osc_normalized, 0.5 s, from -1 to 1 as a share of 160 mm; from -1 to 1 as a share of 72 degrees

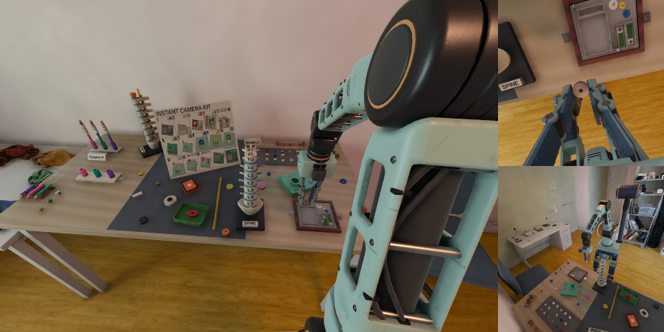R 450 -74 192, -1 0 -100, -6 -100 0, 23. Base. Camera 5 133 702, 77 -2 -63, -2 -100 0

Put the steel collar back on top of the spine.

[0.296, 0.259, 0.635, -0.001, -0.004, 0.007, 0.73, 0.000, 0.000, 0.000]
